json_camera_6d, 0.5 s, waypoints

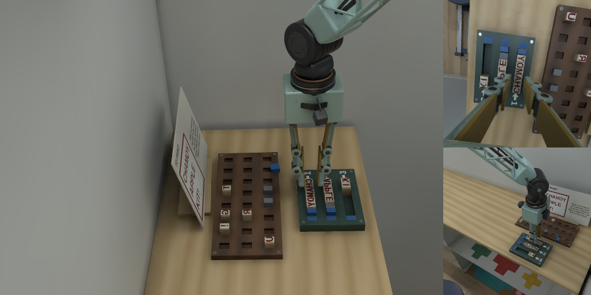R 200 60 1386, 7 80 59, -100 3 8, 29. Base. Camera 1850, -6 -80 -60
{"arm": {"position": [0.200, 0.060, 1.386], "rotation": [-0.042, 0.597, -0.801, -0.997, 0.031, 0.076], "gripper": 0.029}, "base": [0.000, 0.000, 0.000]}

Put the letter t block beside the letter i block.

{"arm": {"position": [0.015, 0.068, 1.402], "rotation": [-0.041, 0.599, -0.800, -0.997, 0.024, 0.069], "gripper": 0.029}, "base": [0.000, 0.000, 0.000]}
